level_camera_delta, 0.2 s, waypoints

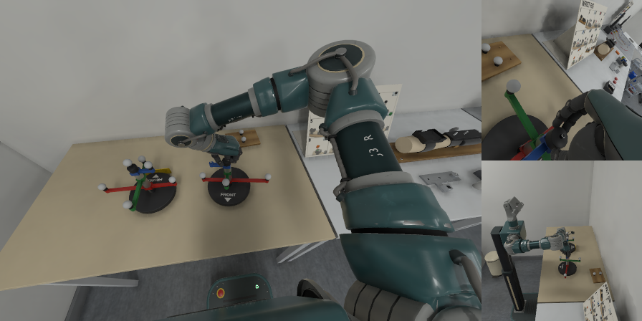R -48 446 349, 0 100 0, 90 0 43, 24, tips 9 25 124, 24 64 125, 7 64 125, -10 43 56, -22 42 51. Base. Head -8 52. Camera 631, 0 79 61, 100 0 0

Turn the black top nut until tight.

R499500501500500500502t502500499i500503499m500502499r501499500l501499501 B500500501 E500500
